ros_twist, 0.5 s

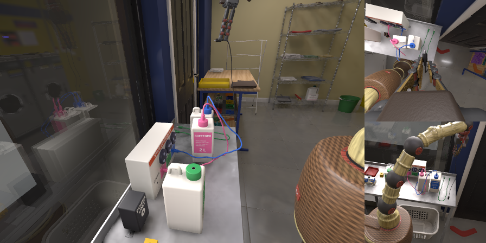R 579 -338 540, 16 8 -98, 43 -91 0, 14. Camera 383 574 539, 39 -81 -44, -91 -41 -5

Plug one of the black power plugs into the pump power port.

twist: {linear: {x: 0.000, y: 0.000, z: 0.000}, angular: {x: 0.00, y: 0.00, z: 0.00}}
gripper: {position: 0.000}
